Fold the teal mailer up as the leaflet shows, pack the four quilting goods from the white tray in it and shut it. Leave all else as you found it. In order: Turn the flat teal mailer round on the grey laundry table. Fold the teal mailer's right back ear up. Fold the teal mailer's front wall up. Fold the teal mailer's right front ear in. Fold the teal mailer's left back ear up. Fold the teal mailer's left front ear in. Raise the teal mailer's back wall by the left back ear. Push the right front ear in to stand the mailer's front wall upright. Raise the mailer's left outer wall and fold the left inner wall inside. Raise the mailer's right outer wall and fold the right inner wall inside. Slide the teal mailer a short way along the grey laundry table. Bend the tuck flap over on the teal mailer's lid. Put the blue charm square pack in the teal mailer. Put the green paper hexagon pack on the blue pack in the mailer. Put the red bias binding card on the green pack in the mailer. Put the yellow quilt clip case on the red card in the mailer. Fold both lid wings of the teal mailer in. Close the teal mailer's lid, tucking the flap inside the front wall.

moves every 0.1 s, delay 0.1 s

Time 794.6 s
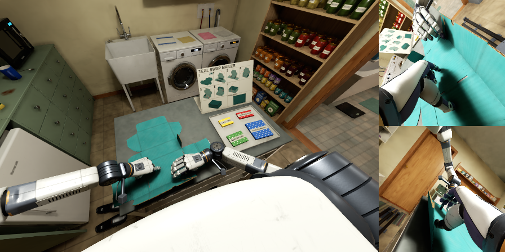C553 R487657298430564468442423473050t511515625i521580626m504580626r488581622l473583609e595620278 L447667303493598516409500458068t517510622i516397624m506456575r490460566l478461560e370577247 E477553

R506494516t505499500
R514486533t506499500
R525482541
R534483539t501499500
R534486539t499499500e513484516
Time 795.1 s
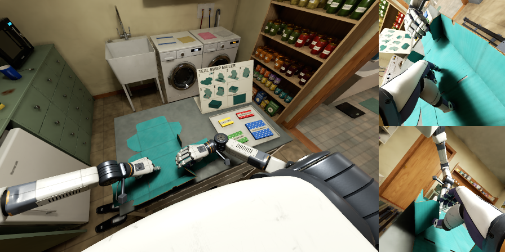C553 R494652309430564468442423473051t517514625i521580626m504580626r488581622l473583609e597617283 L447667303493598516409500458068t517510622i516397624m506456575r490460566l478461560e370577247 E477553

R530489541e507487519 Lt501498501
R518494531
R507498515t499500500
hold
hold
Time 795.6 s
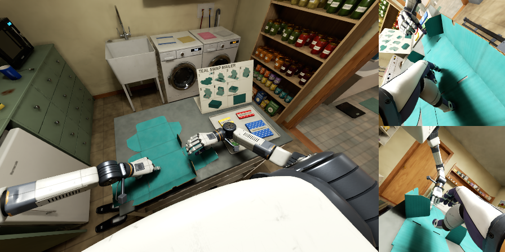C553 R505648322430564468442423473051t516514625i521580626m504580626r488581622l473583609e600612289 L447667303493598516409500458068t517510622i516398625m506456575r490460566l478461560e370577247 E477553

Lt501498500i502511503
hold
R497502501501500498500t500491500i500509500m500509500r500509500l500509499 L495503499t499488503i500517502
R493504502505501492500t500479500i500521500m500521500r500520500l499518495 L493483500t499483498i500516498
R489505502509501487500t500475498i500522499m500525499r500521500l499520493 L488471502t499482493i500515497
R487505501511501485500 L483477507498500499500t499488489i500508487e494468505
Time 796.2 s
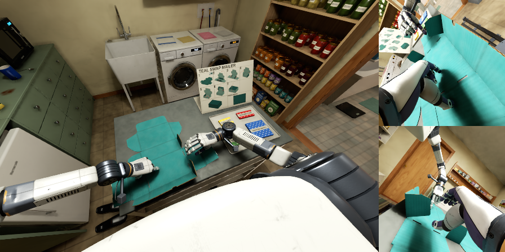C553 R504649322433568470439426472069t515505625i521589626m504589626r488590622l472592608e601612289 L446665303491599515409498458053t516501624i515410626m506456575r490460566l478461560e369575247 E477553

R487506500511501484500i500507498m500508499r500508499l500505497 L479493509496500496500t501488487i501509487e498467513
R488506502510501484500m500502500l500501499 L476501513496500494500t500485498i501515495m500501497r500499498l501499498e500476511
R488506503510501485500 L476503515497500494500t500499498i500502493m500501500r500499500l501500500e499491501
R488506502511501485500l501499501 L476503515497500494500t499501496i499498497e497505491
R488506500511501485500 L476503512497500494500t501505495i500496494m500500501r500500501
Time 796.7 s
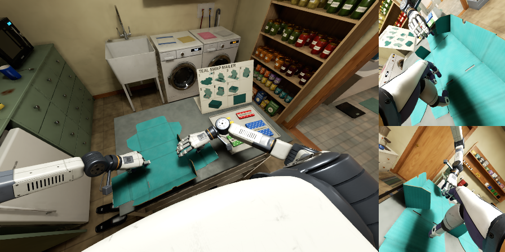C553 R498653323454587484421452462096t515488623i521606624m504606625r488606621l472604602e601607296 L436660307497599510409502458023t516480614i516426614m506457573r490460565l479461559e368563249 E477553

R489506499511501485500l500499501 L477503511497500494500
R489509499511502485500l500501499 L478504511497500494500t500500498
R489514499511502485500 L480505512498501494500
R488518498512502485500 L481508512499501494500
R489519497512502486500 L483513511500500495500t500500499
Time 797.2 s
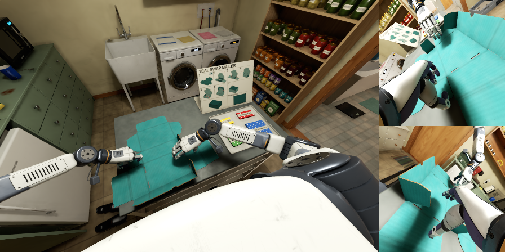C553 R494657324479598503411482457096t515487623i521606624m504606625r488606621l473602603e598605303 L425661313508600505410509458029t516484608i516422608m506457574r490460566l479461560e367572243 E477553

R491517497511503488500 L487516508501500497500
R495516498507502492500 L493511504
R499514499 L498504502
R501514500
R501513500
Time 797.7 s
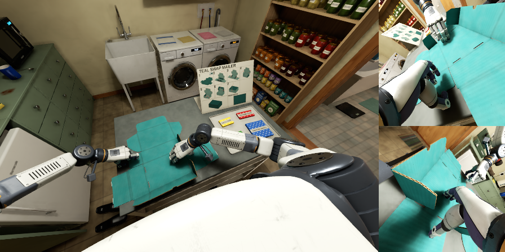C553 R491666324496598517409504459096t515487623i521606624m504606625r488606621l473601604e591610304 L420666317513599506410514459029t516484607i516422608m506457574r490460566l479461560e370578242 E477553

hold
hold
Ri501500500m500501502
R501510501
Ri501500500
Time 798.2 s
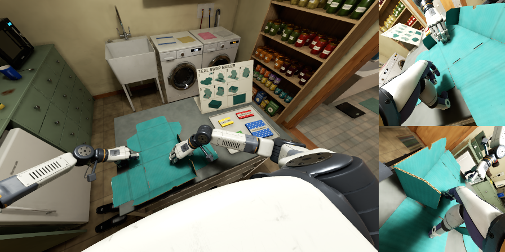C553 R490667324492598517409500459096t515487623i521606624m504605624r488606621l473601604e591610304 L420666317512599506410514459029t516484607i516422608m506457574r490460566l479461560e369578243 E477553

Ri501500500m500502502
Rt500501500
L498502503
Rm499503502
hold
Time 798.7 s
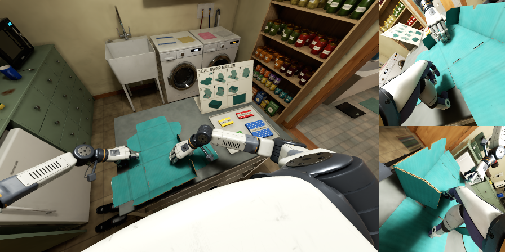C553 R490667324492598517409499459096t515488623i521605624m504605625r488606621l473601604e591610304 L420666318512599506410514459029t516484607i516422608m506457574r490460566l479461560e369578243 E477553

hold
Ri500499500m499504501
Ri500498500
Ri500497500
Ri500497501m499505501
Ri500494502
Ri499492502
Rm499506500
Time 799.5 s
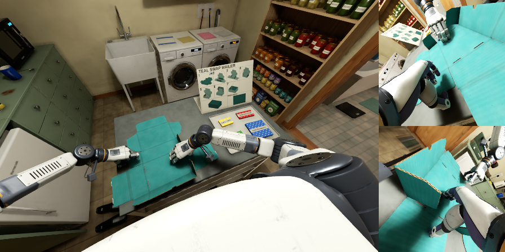C553 R490666324491598517409499459096t515488623i521602625m504605626r488606621l473601604e591610304 L420666318512599506410514459029t516484607i516422608m506457574r490460566l479461560e369579243 E477553

Ri500492502
Ri500493502
Ri500492502m500507499
Ri500490502m501499499
Rm501496499
Ri500490502
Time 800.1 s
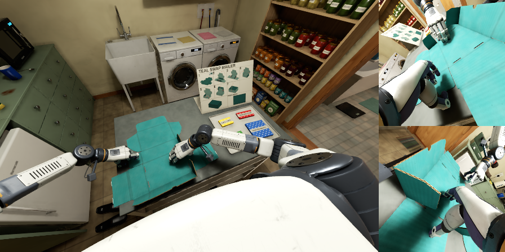C553 R490666324491598516409499458096t515488623i520601625m504610625r488606621l473602604e591610304 L420666318512599506410514459029t516484607i516422608m506457574r490460566l479461560e369579243 E477553

Rm500498500
Ri501490502
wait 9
L500509501
L502516501e505509505
L505514503e505506507
L508507505
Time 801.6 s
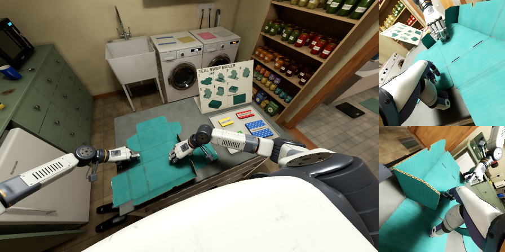C553 R490666324492598516409499459096t515488623i521600625m504607625r488606621l473602603e591610305 L420669317513599506410514459029t516484607i516422608m506457574r490460566l479461560e370580244 E477553

L506502505
L503501503
L501498502500500499500
Ri501492502 L502493502
Ri501492502 L502489502501500497500
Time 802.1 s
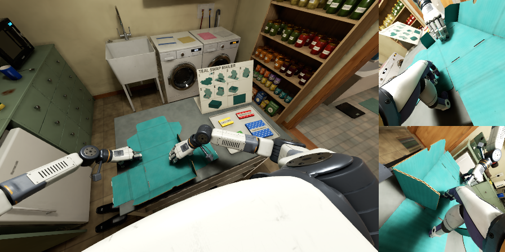C553 R490666324492598516409499459096t515488623i521600626m504607625r488606621l473602603e591610305 L422670318512599506410514459030t516485607i516422608m506457574r490460566l479461560e371581246 E477553

Ri501491502 L502485502503500494500
Ri501492502 L503483503504500490500
L505482503505500487500
L507481504506500485500t500498499
L509480505507500484500
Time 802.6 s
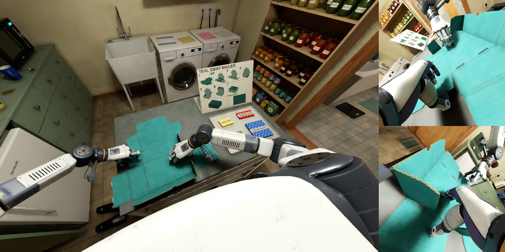C553 R490666324492598516409499459096t515488623i521600626m504607625r488606621l473603603e591610305 L424663319524597511412526459031t516485607i516422608m506457574r490460566l479461560e370582240 E477553

L512480507508501483500
L515482508508501483500t500498499e509524489
Ri501493501 L518485510507500484500e512527492
L521490511506500485500e516530495
Ri501493501 L527499514506500485500e523537501
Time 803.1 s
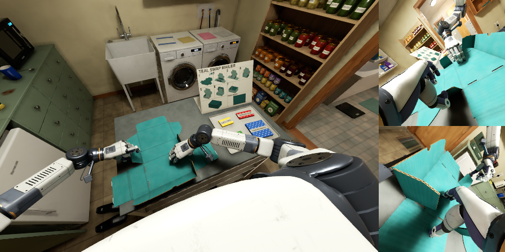C553 R490666324492598516409499459096t515488623i521600626m504607625r488606621l473603603e591610305 L430652322548585522423553465028t516482606i516422608m506457574r490460566l479461560e372591235 E477553

L532511516506500486500e532543506
L534521517505500489500t500504501e537543510
Ri501491502 L532523518503500492500e539538511
Ri500490502 L527529514t501502501e536531512
L521532511
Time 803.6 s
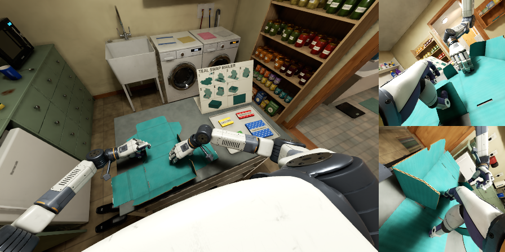C553 R490666324492598516409499459096t515488623i521600625m504607625r488606621l473603603e591610304 L445656329564571529435570470028t516483607i516422608m506457574r490460566l479461560e387609237 E477553

L512523507t501501500
L505515503t500501500
Lt499501500
L504510502
Ri502492502 L503494502500500500500
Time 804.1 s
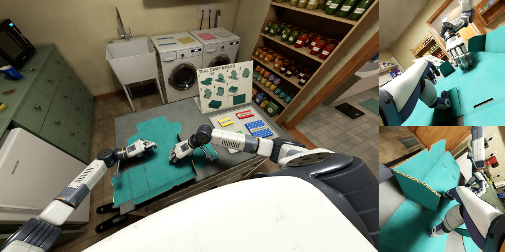C553 R490667325492598516409499459096t515488623i520599626m504607625r488606621l472603603e591610306 L450662332563572529434569470028t516483607i516422608m506457574r490460566l479461560e393614242 E477553

R503512503 L501475500498500503500t499503500
L497460496497499506500e470475488
Ri501491502 L493458488496497509500t500501500e464466485
L493467481495495510500t500499500e465464482
L494475480494494510500
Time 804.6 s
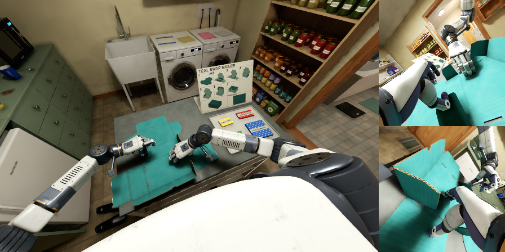C553 R490666324491598516409499459096t515488623i521601626m504607625r488606621l472603603e591610304 L449649329554580526428560465031t516485607i516422608m506457574r490460566l479461560e382605236 E477553

L496485486495495507500
L497493494
L498499499499499501500
hold
hold
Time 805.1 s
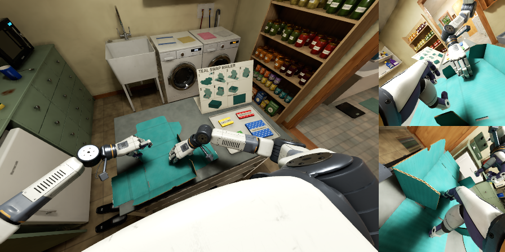C553 R490666324491598516409499459096t515488623i521600626m504607625r488606621l472603603e591610304 L447642322544587525425550457030t516484607i516422608m506457574r490460566l479461560e373594231 E477553

Ri501492501
hold
hold
Ri501491502
Ri501489503 Li500499501
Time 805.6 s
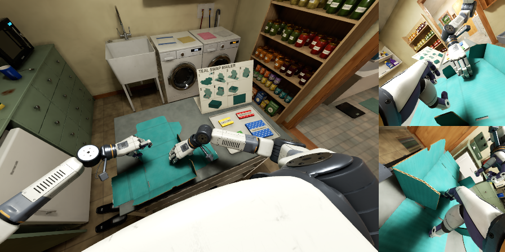C553 R490666324492598516409499459096t515488623i521600625m504607625r488606621l472603603e591610304 L447642322544587525425550457030t516484607i516422608m506457574r490460566l479461560e373594231 E477553

Lt501503506i500495508m500500508r500501503
Ri501491502 Lt504511514i501485516m499494527r500503518l501503509
Ri501492501 Lt501521516i502477515m498462547r498483545l499495533
Lt499524510i504482509m498440542r496447553l495466548
Ri501493501 Lt499516503i503491502m500444523r497433536l491436534
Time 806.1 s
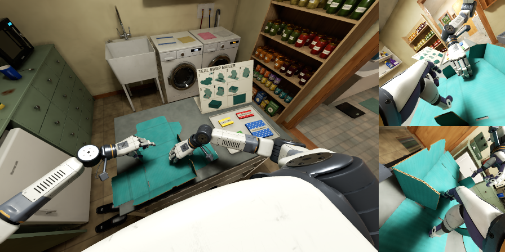C553 R490666324491598516409499459096t515488623i521600626m504607625r488606621l472603603e591610304 L447642322544587525425550457064t518499623i517401624m505440613r489457598l481463581e373594231 E477553

Ri501492502 Lt498507499i503496499m499470505r499449512l492443512
Ri501491502 Lt499503499m500489499r501478499l498469496
Ri501490502 Lr501492498l501488494
Ri501491502 Ll501493497
hold
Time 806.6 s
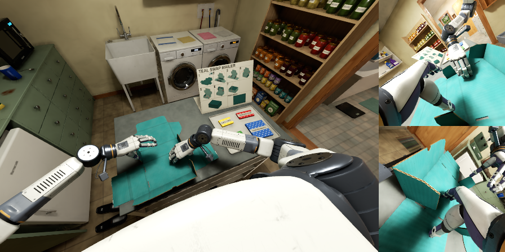C553 R490666324491598516409499459096t515488623i521600626m504607625r488606621l472603603e591610304 L447642322544587525425550457096t515512623i521398626m504394625r488395622l473402605e373594231 E477553

Ll499496498
L498500497t500488502i500504500m500508500r500508500l500505503
L489497481500502499500t500483502i500509500m500512500r500513500l500507504
L480495463501504499500m500512500r500513500l500508504
L475493453501504498500t499489500m500512500r500513500l500509504
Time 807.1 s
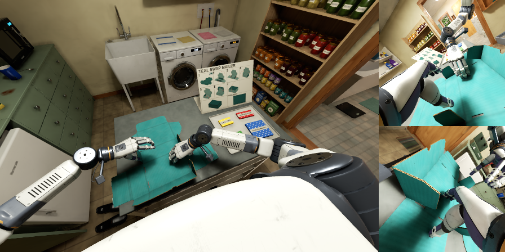C553 R490666324491598516409499459096t515488623i521600626m504607625r488606621l472603603e591610304 L444641317544586524424550458080t516500625i521406627m504403625r488403621l472402606e372593228 E477553

L475493452500504498500t499490499i500506498m500512500r500513500l500511503
L477494451500504498500t500496499i500510499m500512500r500511500l500511502e490476457
L481496451500504498500t500495500i500511500m500505500r500505500l500505500e492473460
L489501450501503497500t500497500i500506500m500504500r500503500l500503500e495474461
L497505448501502497500t500494500m500501500
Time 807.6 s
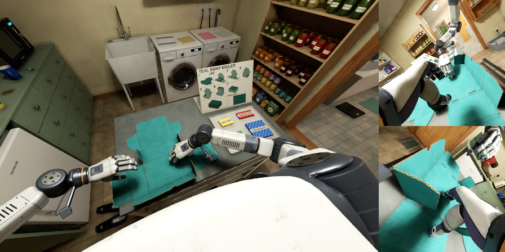C553 R490666324491598516409499459096t515488623i521600626m504607625r488606621l472603603e591610304 L434638292548585523423553464057t515489624i521418625m504418625r488418621l472416609e367583206 E477553

L503509446501501497500t501483498i500507499m500505499
L506511451501500495500t500495500i500504500m500502500
L508521466503500491500t500503500i500499500m500501500
L509529481506500486500m500499501e513528490
L510533491507500484500e521547492
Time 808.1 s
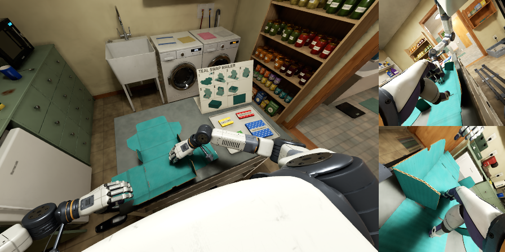C553 R490666324491598516409499459096t515488623i521600626m504607625r488606621l472603603e591610305 L436644270557578526429562467046t515482624i521422625m504421625r488419621l472417610e367574191 E477553

L512533495507500485500e528553491
L520533501504501490500e533554493
L524528509502501495500e534549496
L514508521e523533501
L500489531e512519506
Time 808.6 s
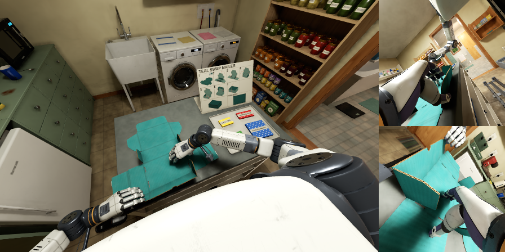C553 R490666324492598516409499459096t515488623i521600626m504607625r488606621l472603603e591610305 L446658270570564532442577474052t515487624i521420625m504420626r488419621l472417610e381598188 E477553

L498480537e503511514
L507481538e501511520
L519489535e504514522
L529496530e509517521
L535505521e513519517
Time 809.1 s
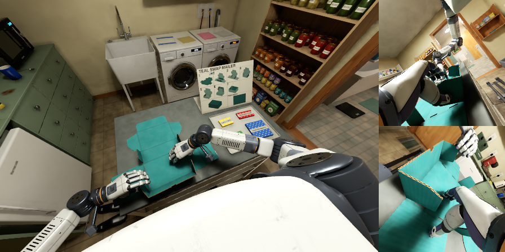C553 R490666324492598516409499459096t515488623i521600626m504607625r488606621l472603603e591610304 L450651286570564531441577474053t516488624i521420625m504420626r488419621l472417610e385606195 E477553

L538512512t499498501e516519512
L537518500e517517503
L531519492e516513496
Ri501492501 L519514491t500498500e511508495
Le504503497
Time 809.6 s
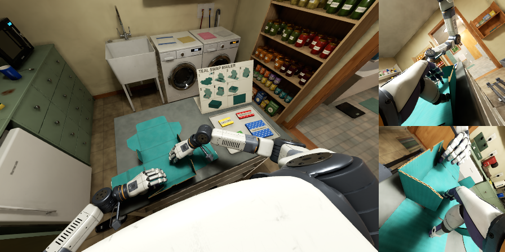C553 R490666324491598516409499459096t515488623i521600626m504607625r488606621l472603603e591610304 L467657288570564532441577474050t512485625i521420625m504420626r488419621l472417610e392615200 E477553

Lt505501500
Ri501490502 L497499502t506502500
Ri501489503 L481490506t507503501
L463480509t507503501
Ri501491502 L450478504t504503500e477477495
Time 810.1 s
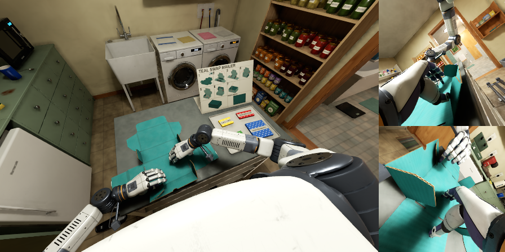C553 R490666324491598516409499459096t515488623i521600626m504607625r488606621l472603603e591610304 L463655289570564532441577474051t516486625i521420625m504420626r488419621l472417610e391615199 E477553

L447483499t500501500e478476493
Ri501492501 L445490503t498500500e483481498
Ri501493501 L451493512498500500500t497500500e487488507
L467493518493501504500
Ri501492502 L484492520488502509500
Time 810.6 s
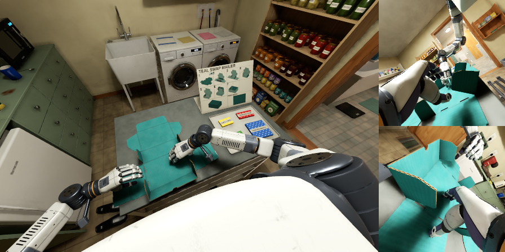C553 R490666324491598516409499459096t515488623i521600626m504607625r488606621l472603603e591610305 L439648291569565531441576472052t516487625i521420625m504420626r488419621l472417610e382605199 E477553

Ri501490502 L494491521485502512500
Ri501490502 L495490521485502512500
Ri501491502 L494490523485502512500
L493491525485502511500
L494493527485502511500
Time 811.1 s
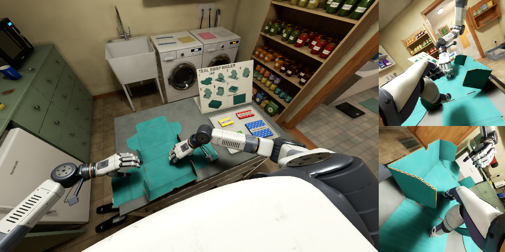C553 R490666324492598516409499459096t515488623i521600626m504607625r488606621l472603603e591610305 L435644300556583509427554459052t515487625i521420625m504420626r488419621l472417610e375598211 E477553

L495496528484502511500
L495499528484504510500e500492546
L494501530483505508500
L494504533483506507500
L494506536483506507500
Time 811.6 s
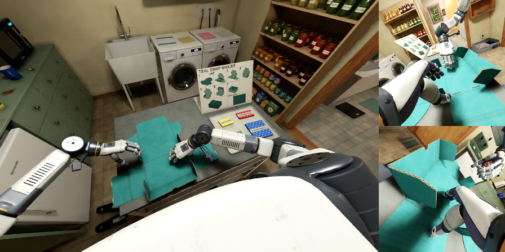C553 R490667324492598516409499459096t515488623i521600626m504607625r488606621l472603603e591610304 L432643313541589482417529452052t515487625i521420625m504420626r488419621l472417610e374595232 E477553

L493507539483506507500
L493506539483506507500
L494506537484506507500
L495506532486505506500
L496505522491503505500
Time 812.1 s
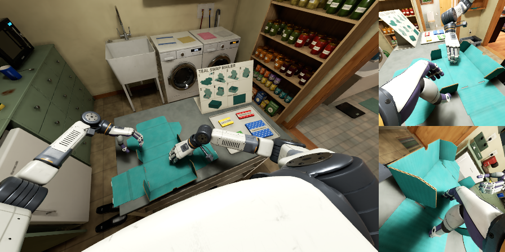C553 R490667324492598516409499459096t515488623i521600626m504607625r488606621l472603603e591610304 L428645330528584453410506456052t515487625i521420625m504420626r488419621l472417610e387592263 E477553

L497503511
L498501504499501501500
hold
hold
hold
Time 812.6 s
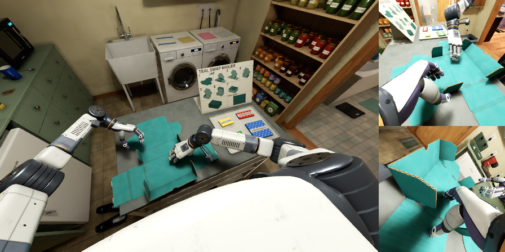C553 R490667324492598516409499459096t515488623i521600626m504607625r488606621l472603603e591610304 L427646333524582448409500458052t515487625i521420625m504420626r488419621l472417610e395589274 E477553

hold
hold
L499502501
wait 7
L502509497t500490500i500511501m500511500r500511500l500509500
L504516493t500488500i500512501m500512500r500512500l500510500
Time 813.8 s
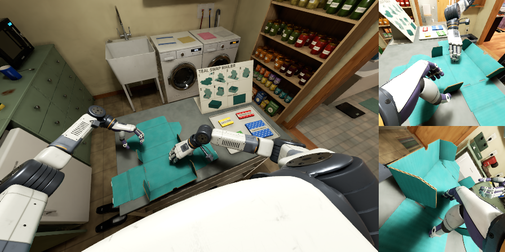C553 R490667324491598516409499459096t515488623i521600626m504607625r488606621l472603603e591610304 L427646333524582448409500458052t515487625i521420625m504420626r488419621l472417610e395589273 E477553

L504520490t500488499i500512500m500513499r500512500l500510499
L504520490i500507500m500506500r500505500l500508499
L505520489t500496500i500505500m500504500r500505500l500505500e496508490
L505519490l500504500
L503512494t500497501
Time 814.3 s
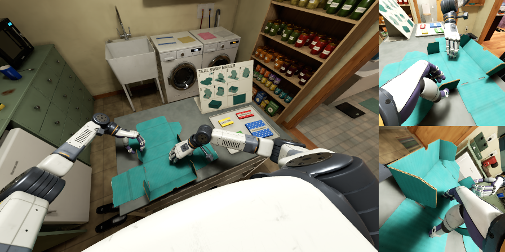C553 R490667324491598516409499459096t515488623i521600626m504607625r488606621l472603603e591610304 L430655328524582448409500458025t515474624i521434626m504434626r488432621l472431609e394594269 E477553

Lt500495499i500503499m500502499
Lt500498500i500500499m499500500
hold
Li500498500m500499500
hold
Lt500497500i500501501m500503500r500502500l500502500
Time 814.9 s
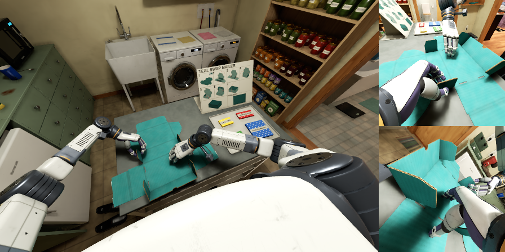C553 R490666324491598516409499459096t515488623i521600626m504607625r488606621l472603603e591610304 L431657326524582448409500458021t515471625i521435625m504435625r488435621l472433609e393595268 E477553

Lt500494499i500503500m500505500r500504500l500505500
Lt500494500i500504500r500504500
Lt500495500i500506500m500505500r500504500l500505500
Lt500496500m500505500r500504500l501505500
Lt500495500i500505500m500505500r500504500l501505500
Lt500495500i500506500m500505500r500505500l500505500
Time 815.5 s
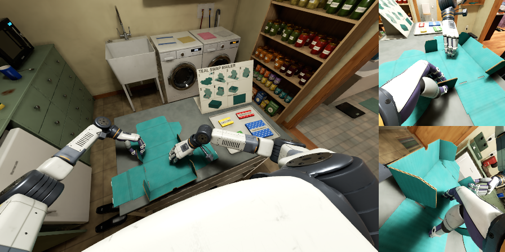C553 R490666324491598516409499459096t515488623i521600626m504607625r488606621l472603603e591610304 L431657326524582448409500458008t515464625i521441626m504442625r488441621l472440609e393595268 E477553

Lt500495500i500506500m500505500r500505500l500505500
Lt500500499i500506500m500502500r500505500l500504500
L501499498504500502500t501489496i500505498m500503498r500506500l500505500
L503495492511500505500t503474488i499511494m501506496
L505492488516500507500t505461479i499516491m501509495r500505498
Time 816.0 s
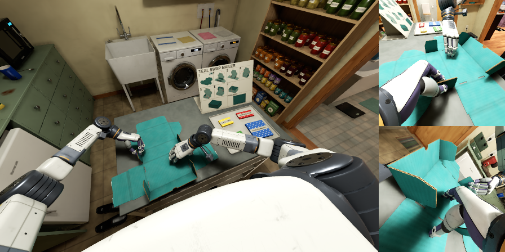C553 R490666324491598516409499459096t515488623i521600626m504607625r488606621l472603603e591610304 L431657326523583449409500459000t515462625i521448626m504447626r488447622l472447609e392595266 E477553

L506492485517500508500t506462479i499518491m501509495r501507497
Ri500491502 L506492485517499508500i500519491m500510495r501508496
L507492485517499507500t506465480i501520490
L508491486517500507500e480492469
L508493485517500507500e483492471
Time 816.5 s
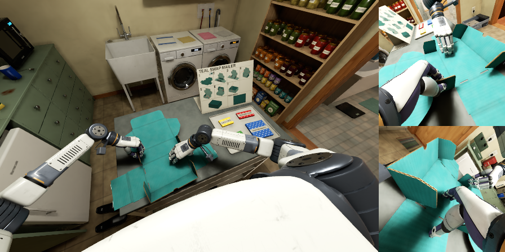C553 R490666324491598515409499458096t515488623i522602625m504607625r488606621l472603603e591610304 L433654320511596475409499458000t515458624i519446625m503447625r487448622l472449609e380594249 E477553

Ri498489502 L508495485517500507500e486493472
L508497484517500507500e488495472
L509499484517500507500e490497473
L509501484517500507500e493499474
Rt500499500 L509503484517500507500e495500474
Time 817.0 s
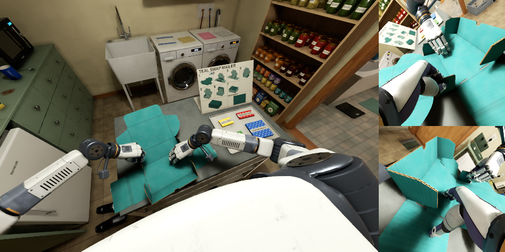C553 R490667323492598515409499458096t515488623i523603625m504607625r488606621l472603603e591610304 L436653313498600505409500458000t515458623i519445625m503447625r487449622l472449609e373591235 E477553

Ri497488502 L509506484516500507500
L509509484516500507500
Ri496488503 L508512485516500508500t505466481i500522489m502509495
Rt501500500 L507514485516500508500
L505516486514500507500
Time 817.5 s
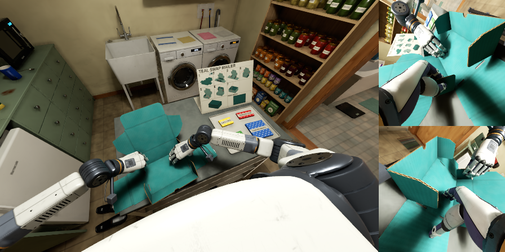C553 R490667323492598515409499458096t515488623i522604625m504607625r488606621l472603603e591610305 L440654307485593534409500459000t515457623i519445626m503447625r487450621l472449609e372593223 E477553

L503515490510500505500
Rm501499501 L501513494505499502500
L499510498501499501500
hold
hold
